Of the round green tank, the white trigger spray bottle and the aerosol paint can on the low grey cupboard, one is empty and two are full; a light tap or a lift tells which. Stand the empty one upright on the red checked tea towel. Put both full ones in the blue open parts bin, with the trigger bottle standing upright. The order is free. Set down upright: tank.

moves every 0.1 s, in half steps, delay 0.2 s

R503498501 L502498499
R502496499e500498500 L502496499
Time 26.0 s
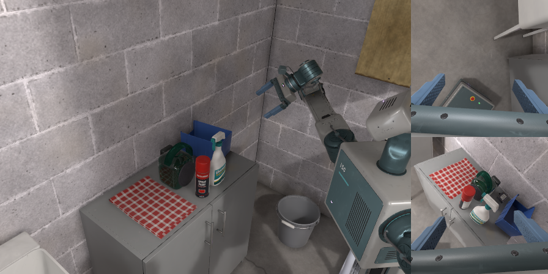C532 R560648543429570513483465592110e626659606 L560707340468595502438478575110e649646284

R502488499e500490500 L502488499e500490500
R502478499e502478499 L503478501e500480500
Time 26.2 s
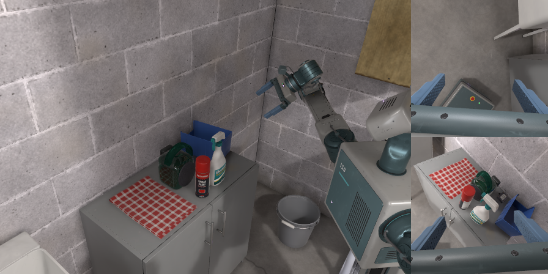C532 R560648543429570513483465592110e626659606 L560707340468595502438478575110e649645284

R504464501e500466500 L503464501e500468500
R504452501e500454500 L503452501e500454500
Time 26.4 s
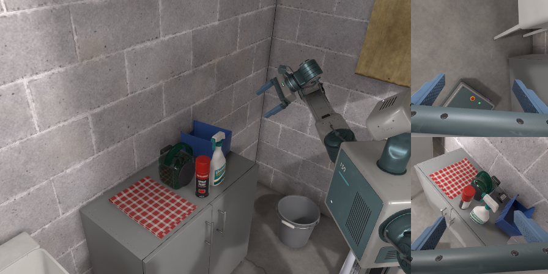C532 R559647543429570513483465592110e626658606 L560706340468595502438478575110e649644284

R503440501e537422498 L502440499e501440502
R502430499e588382491 L502430499e501426504
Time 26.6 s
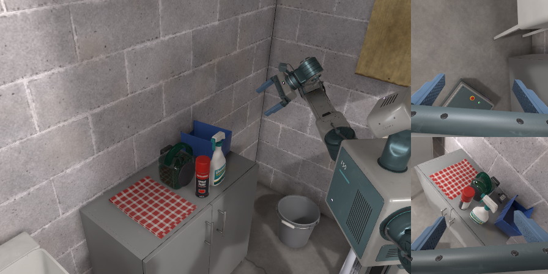C532 R560644543429570513483465592110e627655606 L560703340468595502438477575110e649641284

R502430499e585382490 L504430499e501426504
R506432498e556400491 L504434501e501432502
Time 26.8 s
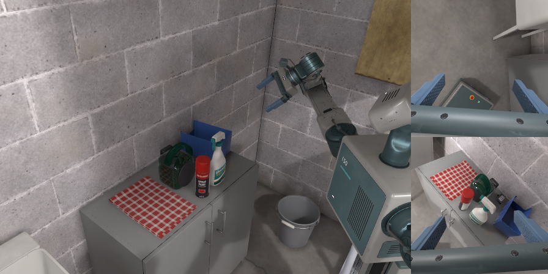C532 R559639543430570513482465592110e631647606 L559698340468595502438478575110e649636285

R506432498e532416493 L504434501e501434502
R500436500e516428497 L500436500e501436502
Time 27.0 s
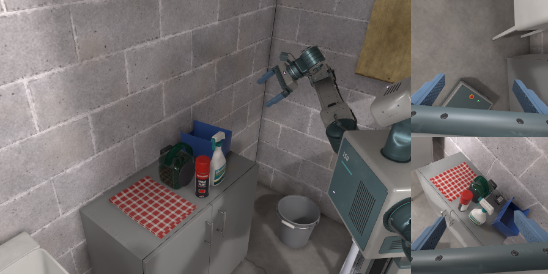C532 R560635543430570513483465592110e636642605 L560694340468595502438478575110e649633285

R498440501e502440499 L498440501e500440500
R500440500e500442500 L500440500e500442500
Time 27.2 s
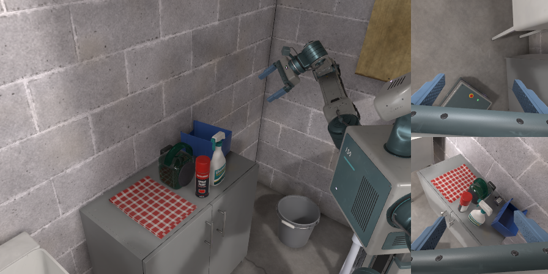C532 R560629543430570513483465592110e639635605 L560689340468595502438477575110e649628285

R502442499e488450502 L503442501e499446498
R504438499e494444502 L504440501e500442500
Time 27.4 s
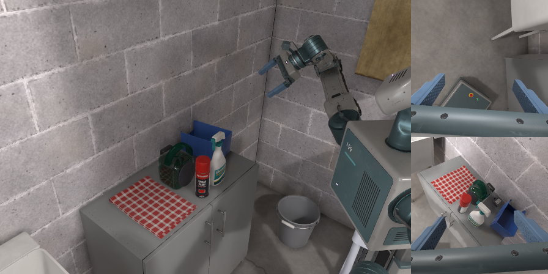C532 R559624543430570513482465592110e639628604 L559683340468595502438478575110e649621285

R504438499e494444502 L504438501e500442500
R504436499e504436499 L502436499e500438500
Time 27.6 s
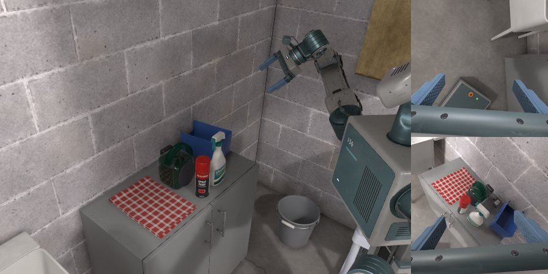C532 R559621543430570513483465592110e639625604 L559680340468595502438478575110e649618285

R503436501e504436499 L502436499e500438500
R503436501e506436498 L502436499e500438500
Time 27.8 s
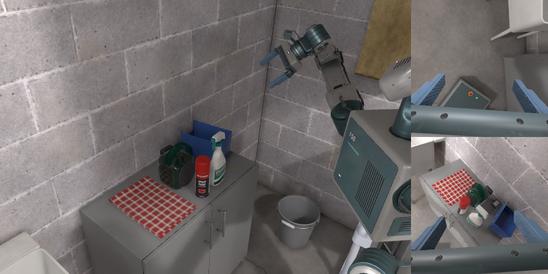C532 R559615543429570513483465592110e639619605 L560674340468595502438478575110e649611285

R504438501e504438499 L503436501e500438500
R504438501e500442500 L503438501e500440500
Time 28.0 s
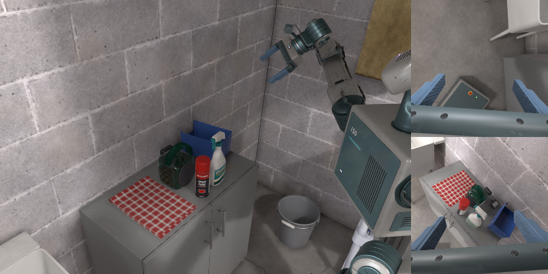C532 R559611543429570513483465592110e639616604 L560670340468595502438478575110e649609285

R504440501e490448501 L503440501e500444500
R503440501e490450501 L503442501e499444498
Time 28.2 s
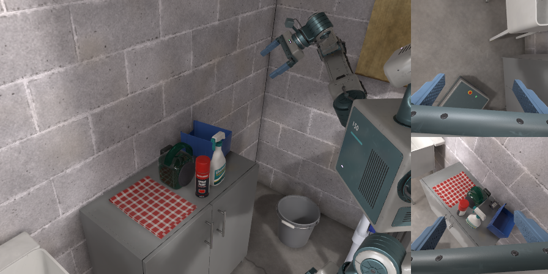C532 R560605543430570513483465592110e640609604 L560664340468595502438478575110e649602285

R502442499e492448501 L502442499e499446498
R502442499e494446502 L502442499e500444500
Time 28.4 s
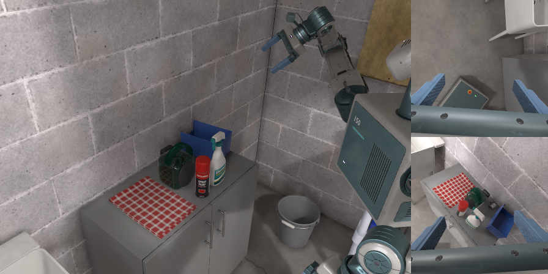C532 R560601543430570513483465592110e639605605 L560660340468595502438477575110e649597285

R504440499e502440499 L502438499e500442500
R504442501e486452503 L504440501e499444498
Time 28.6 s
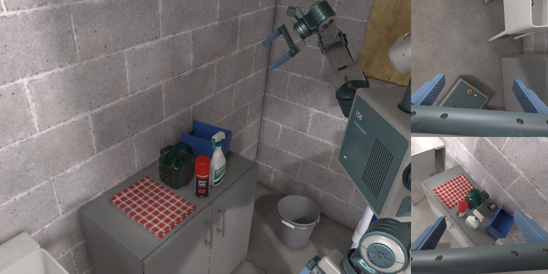C532 R559597543429570513483465592110e639603605 L560657340468595502438478575110e649595285

R504448501e446482508 L504448501e499454496
R503458501e404514510 L504458501e496466495
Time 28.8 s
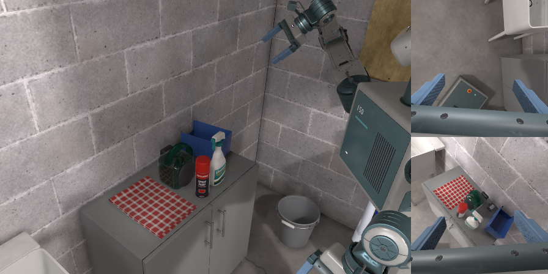C532 R560592543430570513483465592110e638596605 L559651340468595502438478575110e649589285

R500472500e420518506 L501472502e497478497
hold
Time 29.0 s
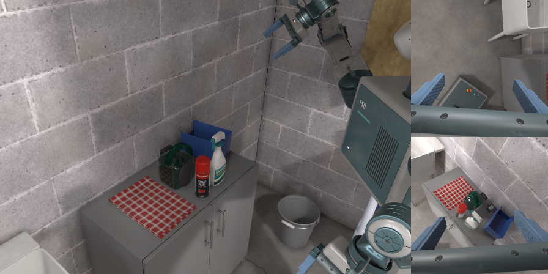C532 R560589543429570513483465592110e636595605 L560648340468595502438478575110e649587285

hold
hold
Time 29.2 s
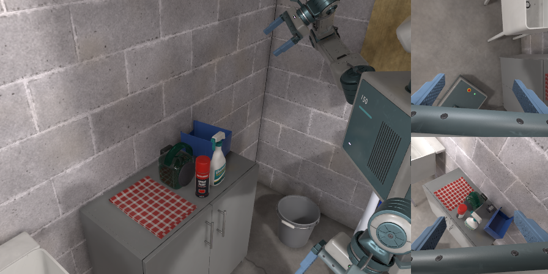C532 R559587543429570513482465592110e627598606 L559646340468595502438478575110e649584284

hold
hold
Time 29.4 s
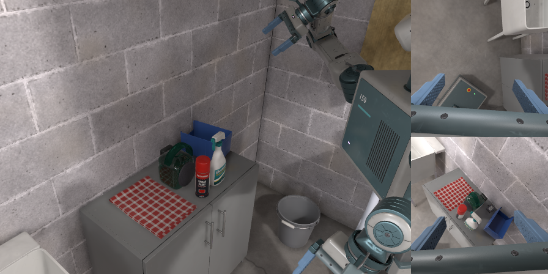C532 R559587543430570513482465592110e626598606 L559646340468595502438478575110e648584284

hold
hold
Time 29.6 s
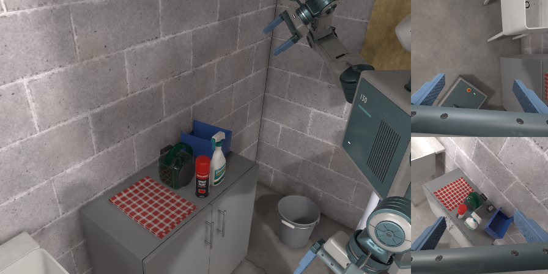C532 R560586543429570513483465592110e626598606 L560646340468595502438477575110e649584284

L500498500
R498500501499498498500
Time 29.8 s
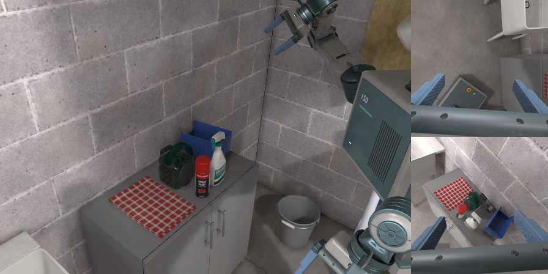C532 R560586543429570513483465592110e626598606 L560646340468595502438477575110e649584284

R492502501501496497500e494502500
R482506502502492493500e487504500
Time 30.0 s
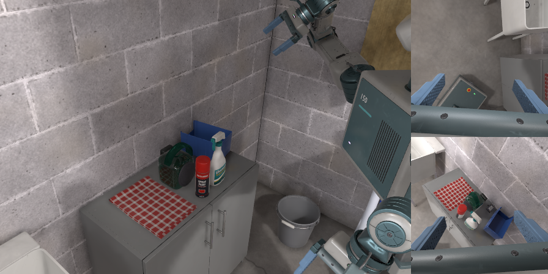C532 R559587543430570513482465592110e626598606 L559646340468595502438478575110e648583285

R469512502502488489500e485508499
R455520505503482484500e474510498
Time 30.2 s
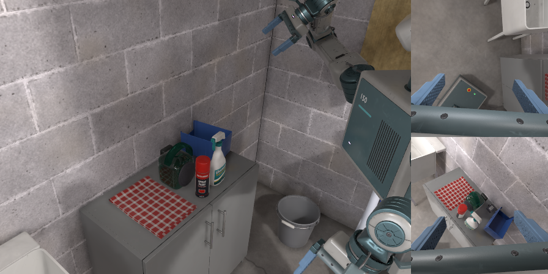C532 R558587543430571512480465592110e625598606 L560646340468595502438478575110e648583285

R441530507502478482500e466514499
R429542509503476478500e465524497
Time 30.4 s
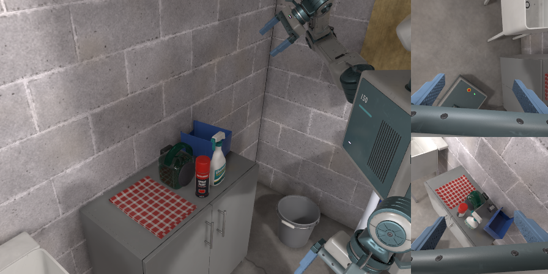C532 R556588543432573510477466591110e625598606 L560646340468595502438478575110e648583285

R420554515502472476500e461528497
R414568519502472474500e461534497
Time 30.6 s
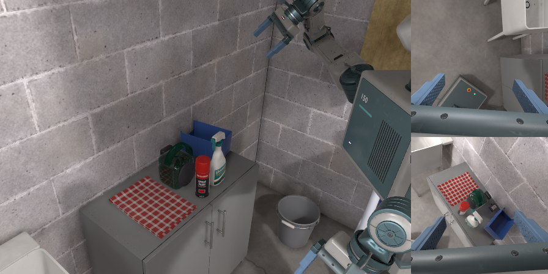C532 R550591544436577506468467588110e621600606 L560646340468595502438478575110e648583285

R410586522502470474500
R410604529501468472500
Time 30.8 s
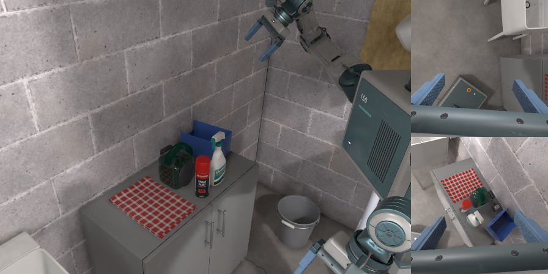C532 R543596545442581501459469585110e618602606 L559646340468595502438478575110e648583285

R412624534501468472500e466554495
R419642541501468472500e470560493
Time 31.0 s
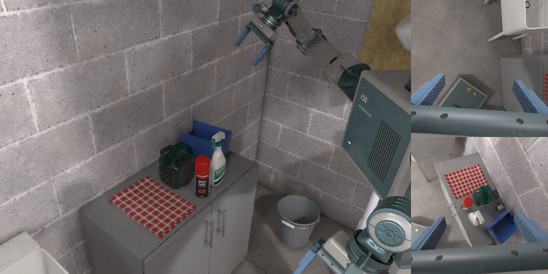C532 R535604547448585497449472582110e615605605 L559646340468595502438478575110e648583284

R428656544501470472500e476570491
R441668550501472472500
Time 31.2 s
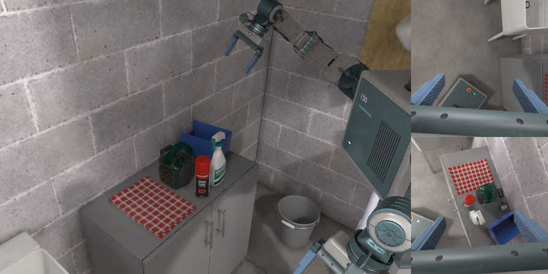C532 R528614550456589493440476577110e613610605 L560646340468595502438478575110e649584285

R457676553501474472500
R472678554502476474500
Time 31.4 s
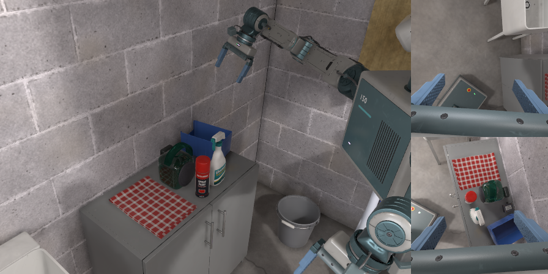C532 R523627553463592490433481572110e611615604 L559646340468595502438478575110e649584285

R488676553502478474500
R501666552500480477500
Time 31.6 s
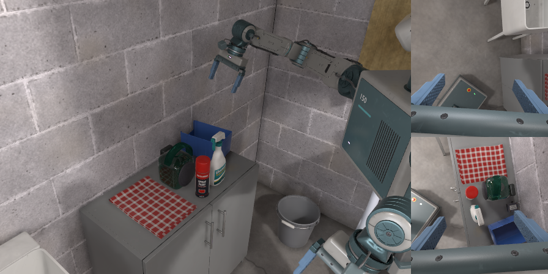C532 R520641557471595488427487567110e611620604 L559646340468595502438478575110e649584285

R512654549501482478500
R519634544502484482500
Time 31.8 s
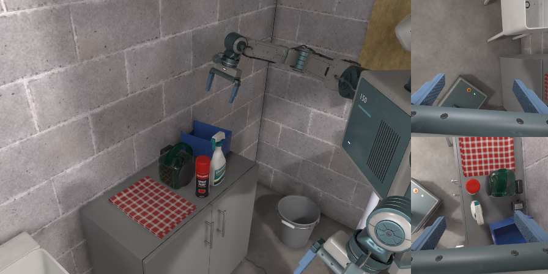C532 R519654561478597486422492562110e611625603 L559646340468595502438478575110e649584285

R524612538501488485500
R523586530502490489500
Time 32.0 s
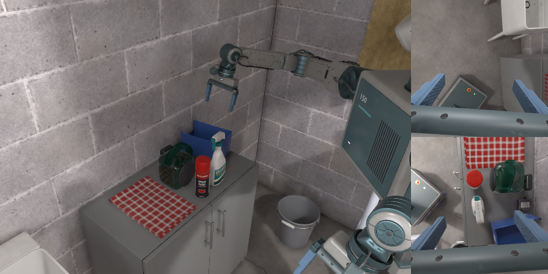C532 R519663564483597486420495560110e612627603 L559646341468595502438478575110e649584285

R520560521
R512534511501496496500
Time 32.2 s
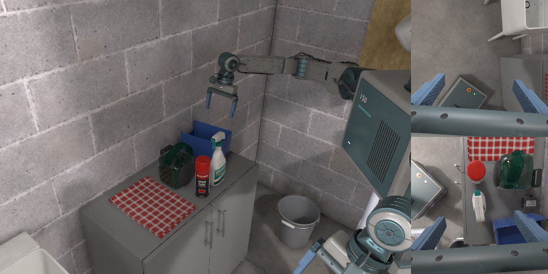C532 R521672567488598485418498557110e613630602 L559646341468595502438478575110e649584285

hold
hold
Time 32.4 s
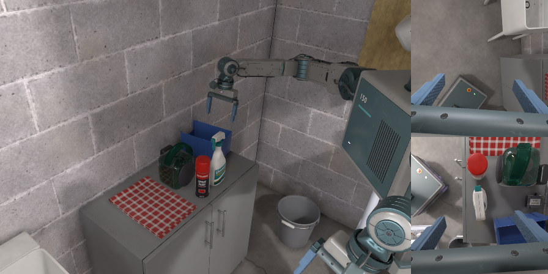C532 R523678569490598486416500555110e615631602 L559646341468595502438478575110e649584285

R504498501
hold
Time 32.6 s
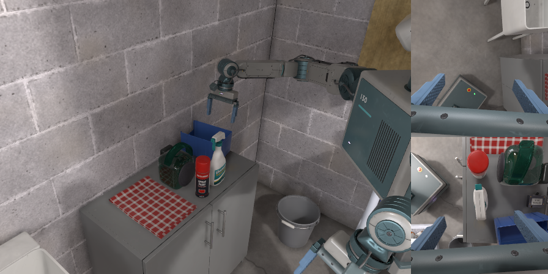C532 R523679569491598485416500555110e615633602 L560646340468595502438478575110e649584285

hold
R504500501500500500489
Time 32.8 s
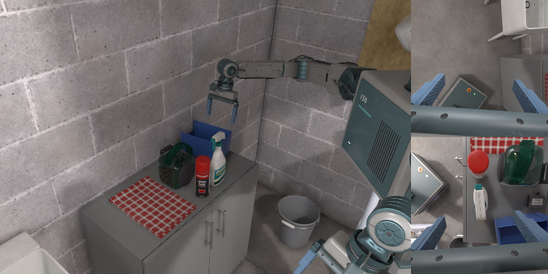C532 R523679569491598485416500555110e615632602 L559646340468595502438478575110e649583285

R504516499
R502540499500500500469
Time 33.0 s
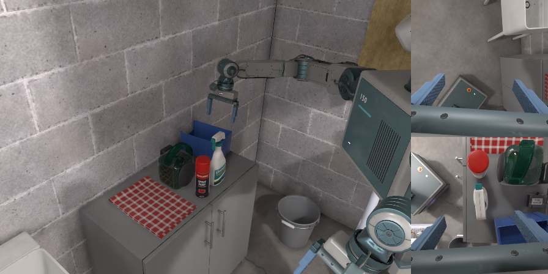C532 R523679569491598485416500555110e615632602 L559646340468595502438478575110e649583285

R502572499
R500598500500500500471
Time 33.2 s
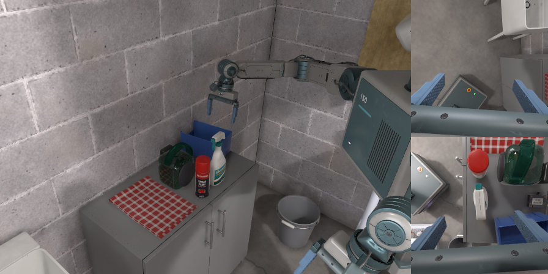C532 R523680569491598485416500555110e615632602 L560646340468595502438478575110e649583285

R501612497
R501610496501500502483
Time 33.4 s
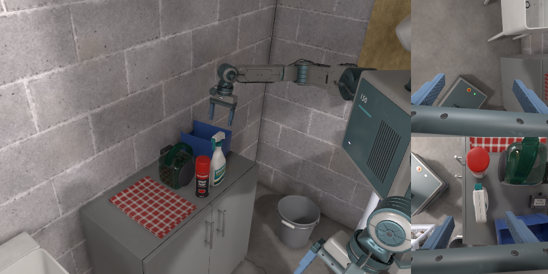C532 R523688569491598485416500555075e615640600 L559646340468595502438478575110e649583285

R500592494
R500568494
